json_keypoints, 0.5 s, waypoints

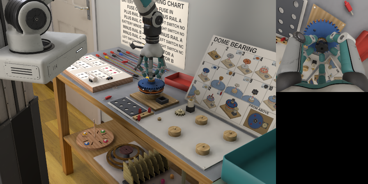R 367 450 112, 0 0 -100, 90 43 0, 47, tips 0 -31 147, 30 -10 147, 19 26 146, -19 26 146, -30 -10 147. Base. Camera 686 -938 682, -24 87 -42, 96 27 0
{"arm": {"points": [366.7, 449.8, 232.4, 336.1, 435.1, 112.5, 397.0, 464.1, 112.3], "thumb": [0.0, -31.1, 146.7], "index": [29.6, -9.7, 146.6], "middle": [18.8, 25.9, 146.4], "ring": [-18.9, 25.8, 146.1], "little": [-30.5, -10.0, 146.9]}, "base": [0.0, 0.0, 0.000]}

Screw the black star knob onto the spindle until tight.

{"arm": {"points": [366.6, 449.4, 232.2, 363.8, 415.8, 112.1, 369.0, 483.6, 112.3], "thumb": [0.0, -31.2, 146.7], "index": [29.5, -9.5, 146.4], "middle": [19.2, 26.2, 146.5], "ring": [-19.0, 25.7, 146.0], "little": [-31.0, -10.0, 146.5]}, "base": [-0.5, 0.6, 0.000]}
